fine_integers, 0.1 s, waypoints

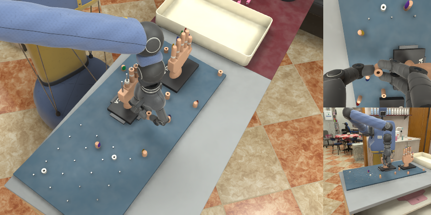R 792 -49 99, 1 0 -100, -98 -18 -1, 6, tips 0 -16 158, 15 10 160, -15 14 160. Camera 1225 -416 1101, -37 36 -85, 63 78 6
79188,-4870,9922,-24068,20136,-156,585,0,-1625,15847,1517,1020,15961,-1517,1400,16029

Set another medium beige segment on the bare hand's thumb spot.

75178,2601,14677,-19689,24446,-145,0,0,-1325,15747,1517,1037,15963,-1517,1000,15879
